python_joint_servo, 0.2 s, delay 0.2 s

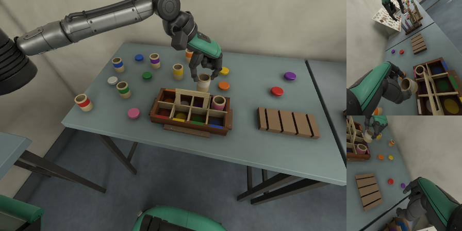R joints 126 82 -104 113 91 -61 -6, 519 -319 189, 9 -14 -99, 82 58 0, 28, tips 15 17 124, 15 76 126, 7 44 74, -10 40 66, -21 39 60. L joints 94 40 -82 96 95 -58 -17, 538 33 109, 1 1 -100, -34 94 0, 20, tips 15 -23 125, 15 -72 125, 6 -44 63, -10 -42 57, -22 -41 51. Torso joints 194. Base. Camera 158 20 430, 56 18 -81, 24 -97 -5
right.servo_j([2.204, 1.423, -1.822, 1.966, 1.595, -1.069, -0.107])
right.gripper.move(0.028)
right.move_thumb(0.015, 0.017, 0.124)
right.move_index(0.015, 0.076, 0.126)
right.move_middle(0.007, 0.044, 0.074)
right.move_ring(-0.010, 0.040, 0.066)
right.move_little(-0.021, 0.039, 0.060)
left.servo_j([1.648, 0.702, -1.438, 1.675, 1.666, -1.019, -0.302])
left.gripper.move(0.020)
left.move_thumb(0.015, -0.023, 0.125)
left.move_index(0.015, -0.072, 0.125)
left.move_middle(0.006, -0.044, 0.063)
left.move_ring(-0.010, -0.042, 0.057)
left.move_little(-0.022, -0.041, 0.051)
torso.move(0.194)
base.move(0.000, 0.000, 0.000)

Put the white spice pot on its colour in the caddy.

right.servo_j([2.204, 1.423, -1.822, 1.964, 1.595, -1.069, -0.108])
right.move_ring(-0.010, 0.040, 0.065)
left.servo_j([1.612, 0.912, -1.431, 1.855, 1.693, -1.011, -0.341])
left.gripper.move(0.004)
left.move_thumb(0.016, -0.038, 0.122)
left.move_index(0.017, -0.057, 0.122)
left.move_middle(0.006, -0.045, 0.063)
left.move_ring(-0.010, -0.042, 0.056)
left.move_little(-0.021, -0.041, 0.052)
